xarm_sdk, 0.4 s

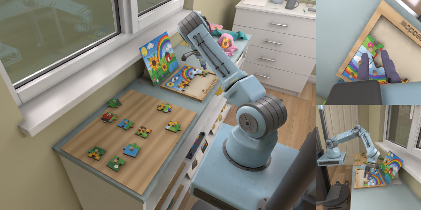R 434 -513 868, -24 -25 -94, -72 69 0, 25. Base. Camera 72 604 1504, 40 -67 -63, -86 -51 0
arm.set_servo_cartesian([434.3, -512.5, 867.6, -179.9, -20.0, -134.0])
arm.set_gripper_position(292)
base.move(0.0, 0.0, 0.0)

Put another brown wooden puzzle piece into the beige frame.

arm.set_servo_cartesian([463.2, -434.1, 880.5, -180.1, -19.1, -113.8])
base.move(0.0, -0.1, 0.0)
